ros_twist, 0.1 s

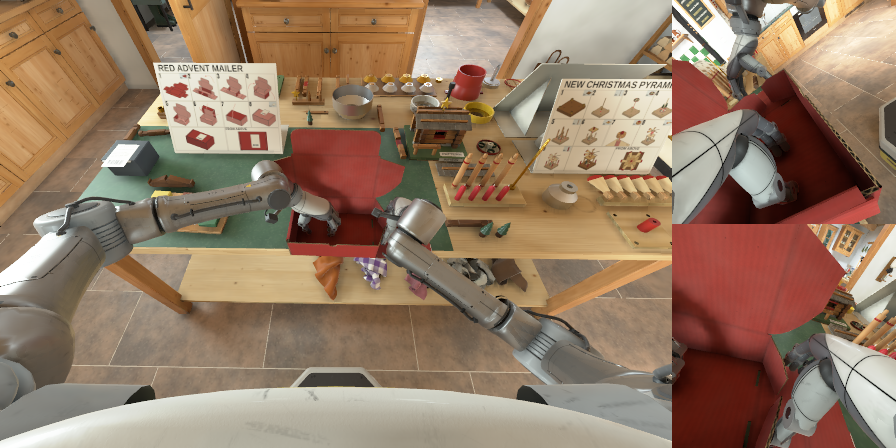R 568 -149 803, 9 24 -97, 94 -34 0, 93, tips 10 -5 133, 25 104 136, 6 104 135, -12 105 132. L 562 50 778, 0 -1 -100, -3 100 -1, 46, tips 14 -20 133, 25 -82 135, 7 -82 135, -11 -82 131. Base. Head 0 54. Camera 122 1 1429, 58 0 -81, 0 -100 0

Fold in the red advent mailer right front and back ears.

right_twist: {linear: {x: -0.051, y: 0.055, z: -0.006}, angular: {x: -0.11, y: -0.16, z: 0.62}}
right_gripper: {position: 0.104}
right_thumb: {thumb_x: -0.008, thumb_y: -0.009, thumb_z: -0.013}
right_index: {index_x: 0.000, index_y: 0.000, index_z: 0.000}
right_middle: {middle_x: 0.000, middle_y: 0.000, middle_z: 0.000}
right_ring: {ring_x: 0.000, ring_y: 0.000, ring_z: 0.000}
left_twist: {linear: {x: 0.000, y: 0.000, z: 0.000}, angular: {x: 0.00, y: 0.00, z: 0.00}}
left_gripper: {position: 0.031}
left_thumb: {thumb_x: 0.010, thumb_y: -0.040, thumb_z: -0.001}
left_index: {index_x: 0.000, index_y: 0.029, index_z: -0.001}
left_middle: {middle_x: 0.000, middle_y: 0.009, middle_z: 0.000}
left_ring: {ring_x: 0.000, ring_y: 0.000, ring_z: 0.000}
cmd_vel: {linear: {x: 0.000, y: 0.000}, angular: {z: 0.00}}
head: {pan: 0.00, tilt: 0.00}
